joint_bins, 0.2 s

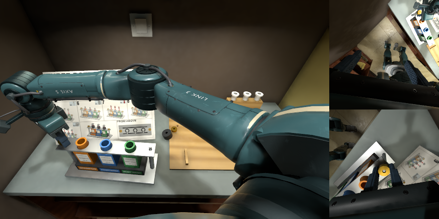R joints 84 -4 -88 51 -97 89 124, 545 46 139, 0 -1 -100, 93 37 0, 27. L joints -10 140 49 90 -36 111 -142, 331 253 542, 0 0 -100, 0 -100 0, 110. Torso joints 462. Base. Head -35 41. Camera 98 -48 548, 61 -43 -66, -58 -82 0

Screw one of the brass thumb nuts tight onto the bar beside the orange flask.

127 129 130 129 126 128 214 48 128 128 128 128 128 128 128 255 128 128 128 128 128 128
